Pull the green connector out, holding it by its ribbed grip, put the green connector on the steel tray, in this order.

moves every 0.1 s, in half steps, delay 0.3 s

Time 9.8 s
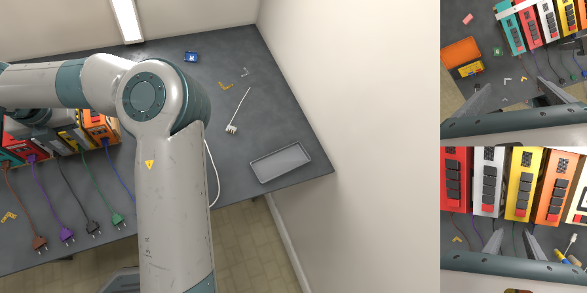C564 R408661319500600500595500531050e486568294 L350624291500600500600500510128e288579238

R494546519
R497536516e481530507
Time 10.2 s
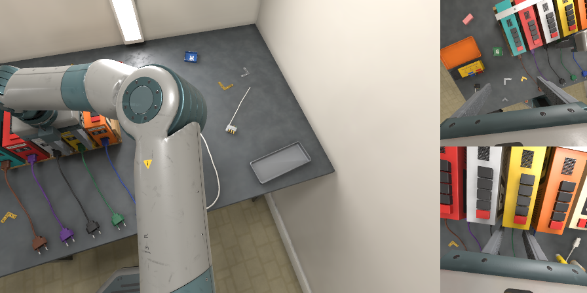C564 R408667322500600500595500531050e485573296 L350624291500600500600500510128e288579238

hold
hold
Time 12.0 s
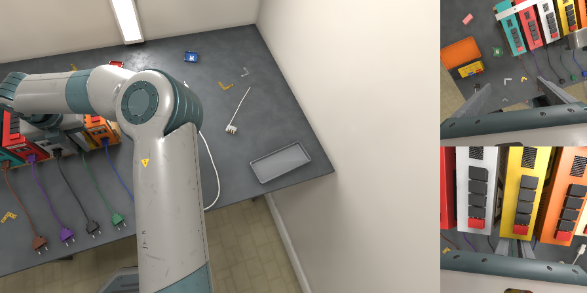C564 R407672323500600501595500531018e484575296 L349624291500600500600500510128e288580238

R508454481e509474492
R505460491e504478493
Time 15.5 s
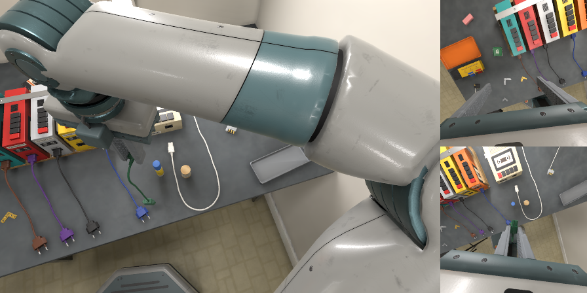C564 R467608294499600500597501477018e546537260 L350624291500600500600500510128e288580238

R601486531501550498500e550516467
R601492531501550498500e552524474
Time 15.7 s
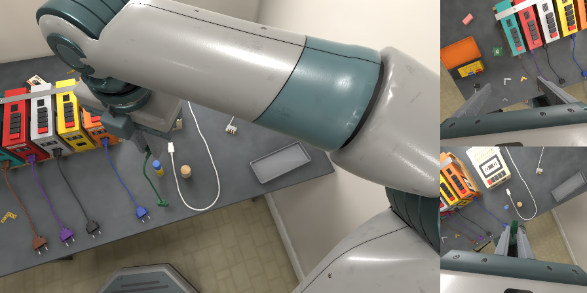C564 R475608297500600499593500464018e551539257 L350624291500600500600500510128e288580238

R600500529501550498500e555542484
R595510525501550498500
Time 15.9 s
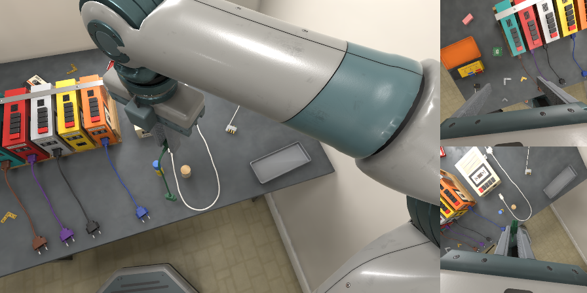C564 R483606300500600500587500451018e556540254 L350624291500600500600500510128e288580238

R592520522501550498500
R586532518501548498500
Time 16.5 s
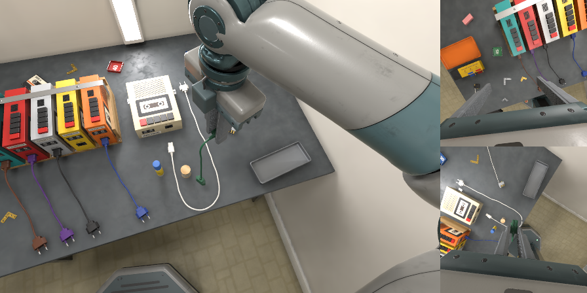C564 R506608307500600500560500420018e568548248 L350624291500600500600500510128e288580238

R579566516501534498500
R580564518501530498500e538562491
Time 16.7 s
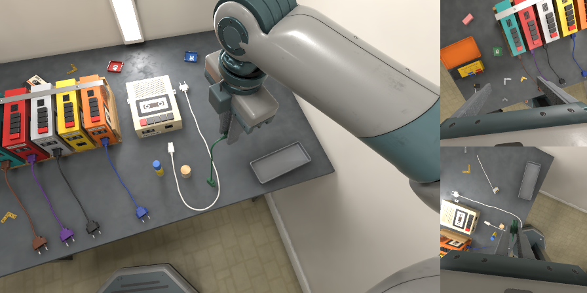C564 R513612308500600500550500413018e573553247 L350623291500600500600500510128e288580238

R581562521501526498500e538566493
R585558524500522500500e534562492
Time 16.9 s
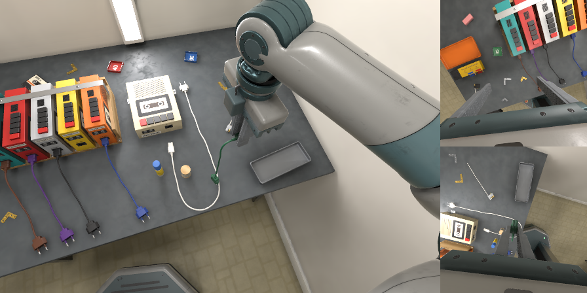C564 R519617309500600500540500408018e576558246 L350624291500600500600500510128e288580238

R587554525500518500500e528550490
R588552527
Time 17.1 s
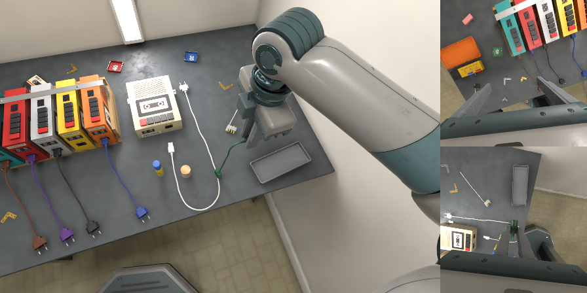C564 R526623311500600500532500405018e580562245 L350624291500600500600500510128e288580238

R590550528503508499500
R588552527e520552496
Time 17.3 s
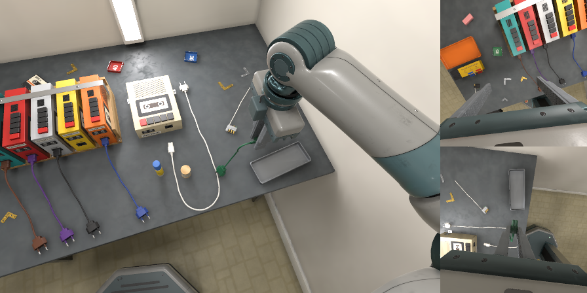C564 R532627313500600500525500403018e583568245 L350623291500600500600500510128e288580238

R588554527
R584558526501502498500
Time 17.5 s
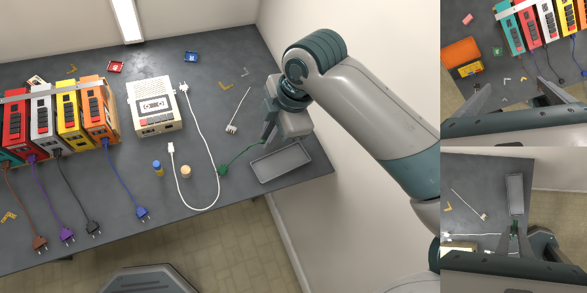C564 R539632315500600499521499402018e585571243 L350624291500600500600500510128e288580238

R580562527
R576568526
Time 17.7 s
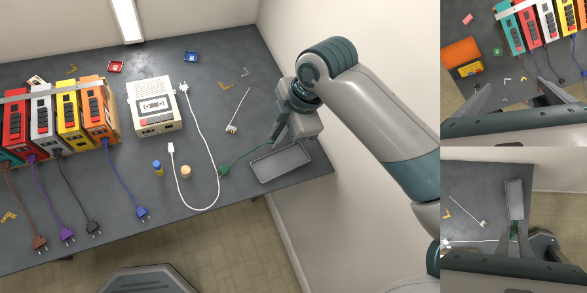C564 R546636318500600500520500402018e587575242 L350624291500600500600500510128e288580238

R570572524
R565578520e506544506
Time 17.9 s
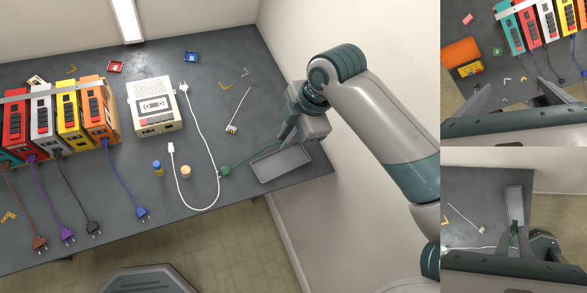C564 R553641320500600500519500402018e588579242 L350624291500600500600500510128e288580238

R557582518
R550582515
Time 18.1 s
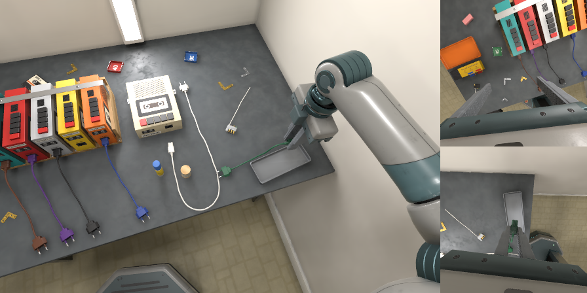C564 R560646322500600499519499402018e589582242 L350623291500600500600500510128e288580238

R542576513
R532568510
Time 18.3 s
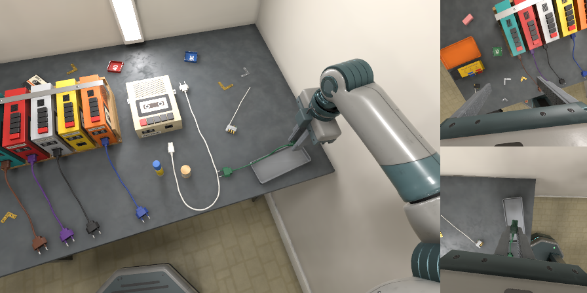C564 R565652324500600499519499402018e589585242 L350624291500600500600500510128e288580238

R525562506
R520552504
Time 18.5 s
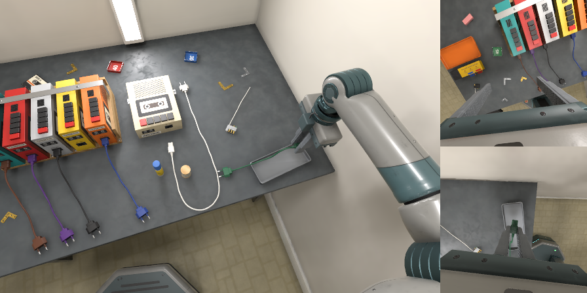C564 R569659325500600499519499402018e590589243 L350624291500600500600500510128e288580238

R514542502
R510530503
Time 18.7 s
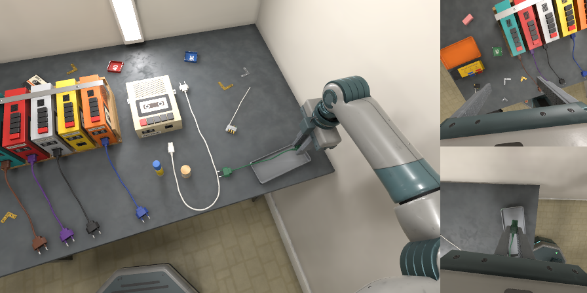C564 R573665327500600500519500402018e590591243 L350623291500600500600500510128e288580238

R504522501
hold
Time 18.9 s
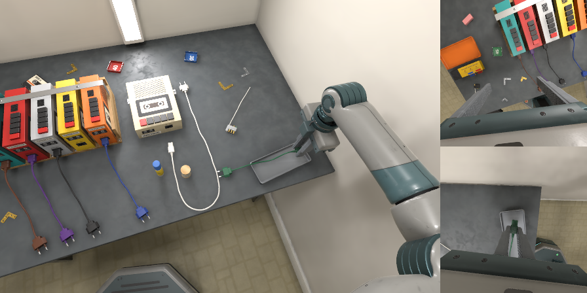C564 R574670327500600500519500402018e590592244 L350623291500600500600500510128e288580238

hold
hold
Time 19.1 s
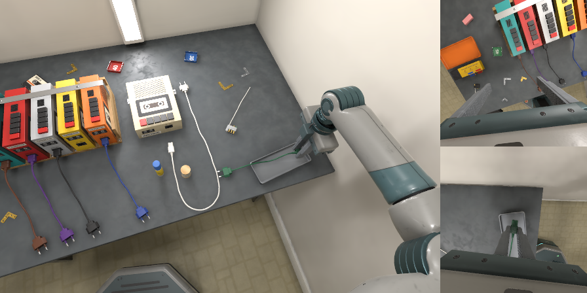C564 R575673327500600500519500402018e590594244 L350623291500600500600500510128e288580238

hold
hold
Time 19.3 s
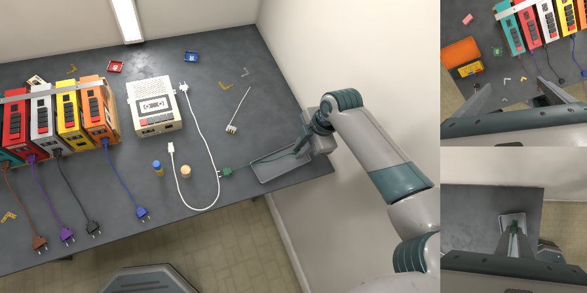C564 R576675328500600500519500402018e590594244 L350623291500600500600500510128e288580238

hold
hold
R497498497
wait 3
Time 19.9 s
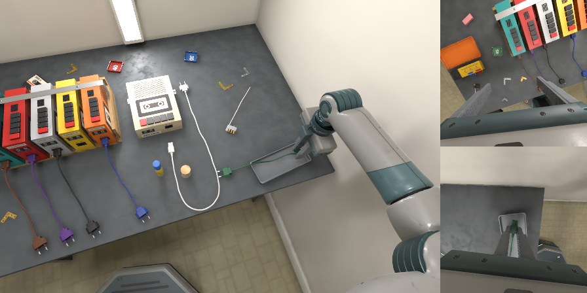C564 R576675328500600500519500402018e590594244 L350623291500600500600500510128e288580238

hold
R499512497
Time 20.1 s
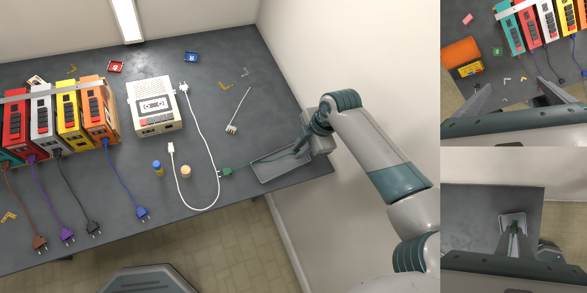C564 R575675328500600500519500402018e590594244 L350623291500600500600500510128e288580238

R499528497e495502509
R499538497
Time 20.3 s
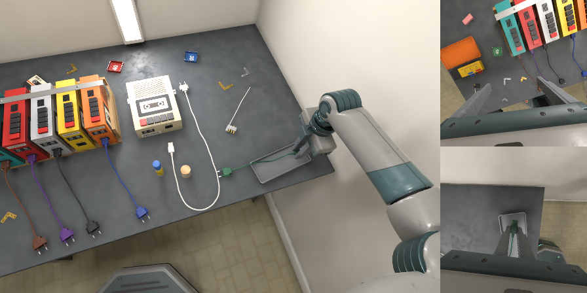C564 R575675328500600500519500402018e590594244 L350623291500600500600500510128e288580238

R498534499
R499522497
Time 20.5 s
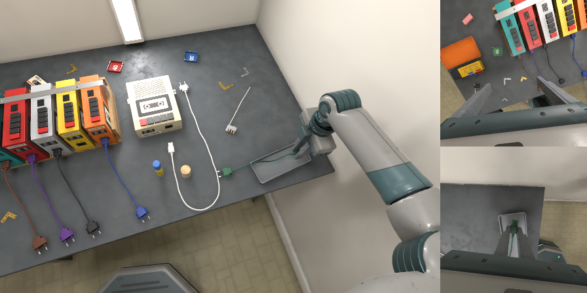C564 R575676328500600500519500402018e590594244 L350623291500600500600500510128e288580238

hold
hold
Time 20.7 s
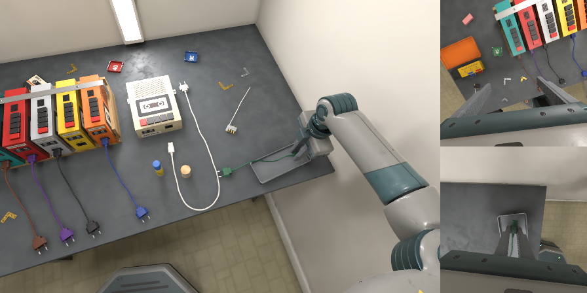C564 R575679327500600500519500402018e590595245 L350624291500600500600500510128e288580238

hold
hold
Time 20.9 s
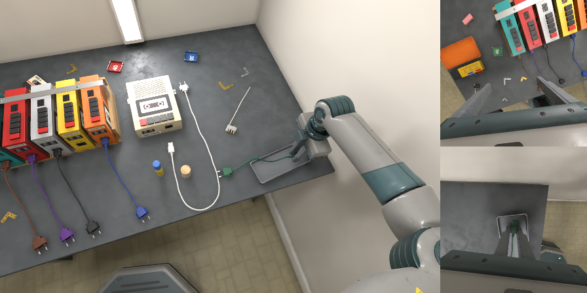C564 R575681328500600500519500402018e590595245 L350624291500600500600500510128e288580238

R498498499500500500515
hold
hold
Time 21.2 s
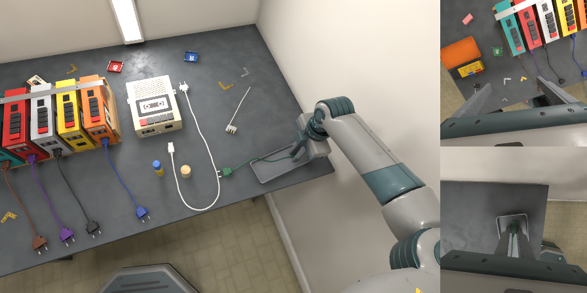C564 R575682327500600500519500402018e590595245 L350623291500600500600500510128e288580238

hold
R499494497
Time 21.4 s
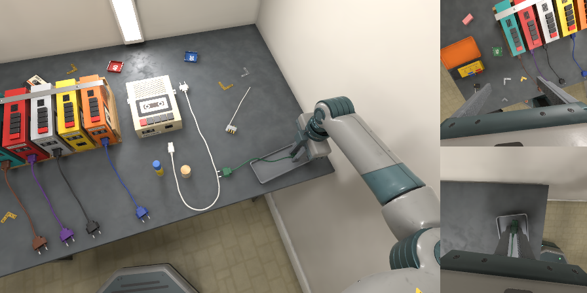C564 R575682327500600500519500402027e590595245 L350623291500600500600500510128e288580238

R499484497
R499468497
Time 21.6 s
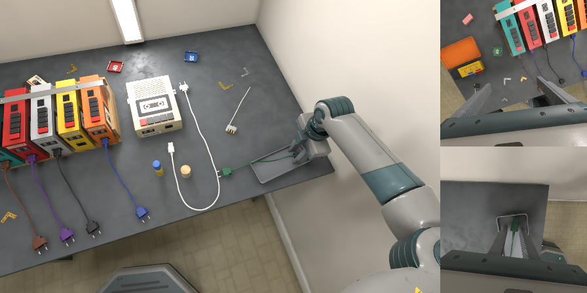C564 R575682328500600500519500402033e590595245 L350623291500600500600500510128e288580238

R499440497
R497416497
R494394492
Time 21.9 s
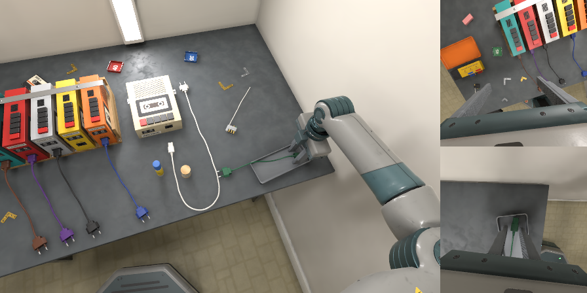C564 R575681328500600500519500402033e590595245 L350623291500600500600500510128e288580238

R488384484e502466486
R482384476e503466484
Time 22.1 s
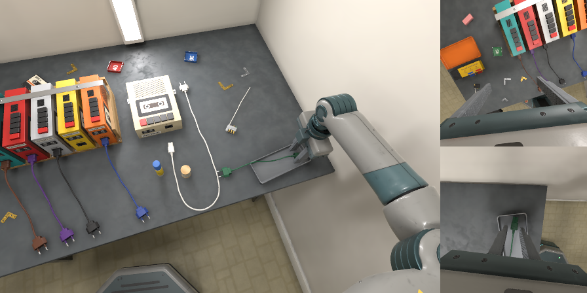C564 R575678328500600500519500402033e590594245 L350624291500600500600500510128e288580238

R476392470e503468484
R475416471e502476486
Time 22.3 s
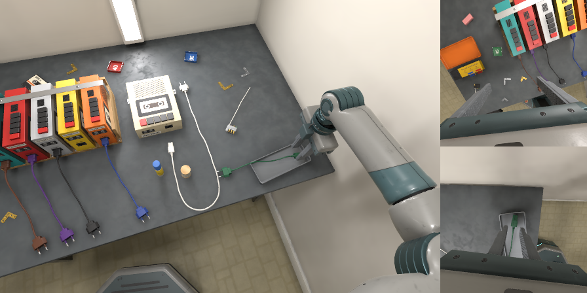C564 R575673327500600500519500402033e590593244 L350623291500600500600500510128e288580238

R480438477
R488464486
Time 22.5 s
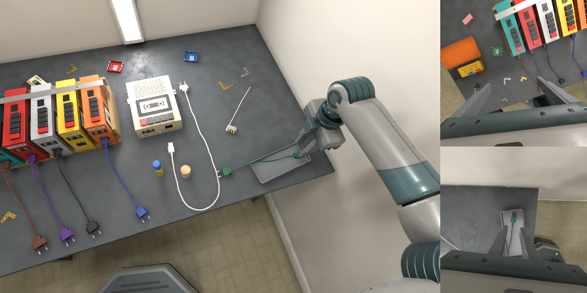C564 R574661326500600500519500402033e591590242 L350623291500600500600500510128e288580238

hold
R497492495
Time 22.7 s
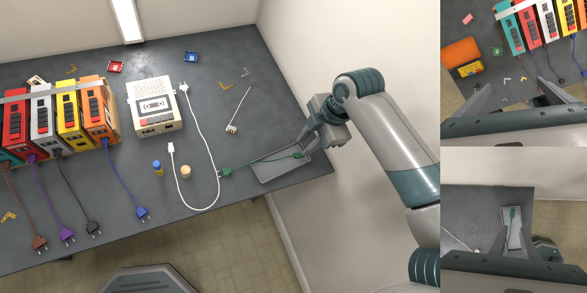C564 R572653324500600501519500402033e591588240 L350623291500600500600500510128e288580238

hold
hold
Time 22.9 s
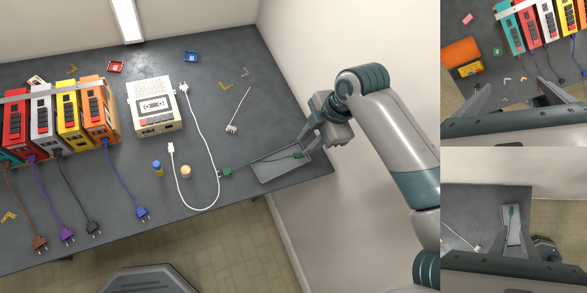C564 R571650322500600500519500402033e591587239 L350623291500600500600500510128e288580238

hold
hold
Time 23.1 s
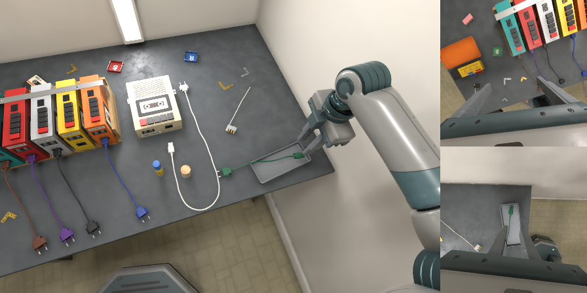C564 R571649322500600500519500402033e591587239 L350624291500600500600500510128e288580238

hold
hold
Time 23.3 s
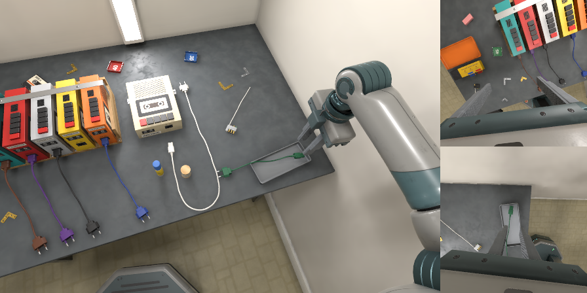C564 R571649322500600500519500402033e591587239 L350624291500600500600500510128e288580238

hold
hold
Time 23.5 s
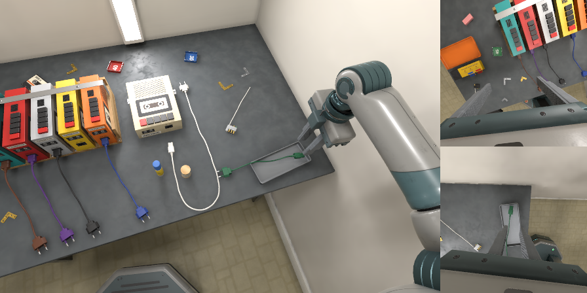C564 R571649322500600500519500402033e591587239 L350624291500600500600500510128e288580238

hold
hold
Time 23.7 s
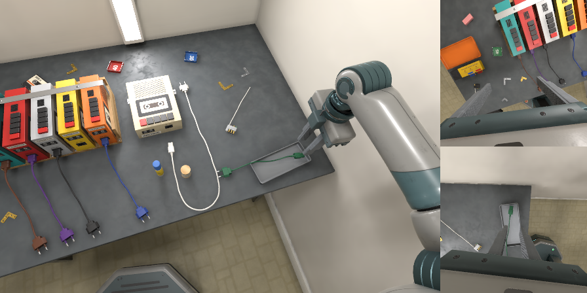C564 R571649322500600500519500402033e591587239 L350624291500600500600500510128e288580238

done
